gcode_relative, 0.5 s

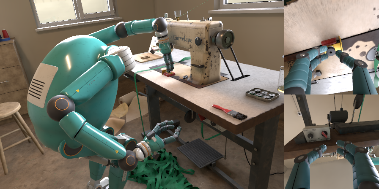R 94 -487 669, 97 -19 14, 19 98 0, 26, tips 0 -22 145, 12 21 147, -12 21 147. L 406 -245 803, 14 -6 -99, 64 77 4, 19, tips 0 19 146, 12 -19 147, -12 -16 146. Base. Camera -509 -930 1150, 65 65 -40, 67 -73 -11

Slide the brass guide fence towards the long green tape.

T1 G91 G1 X0.0 Y0.0 Z0.0 A0.0 B0.0 C0.0 S26.1
T2 G91 G1 X-8.6 Y6.7 Z-3.0 A-11.2 B-10.8 C16.0 S72.3
T2 M100 (thumb) 0.0 25.1 0.1
T2 M100 (index) 0.0 -23.8 0.1
T2 M100 (middle) 0.0 -27.3 1.1
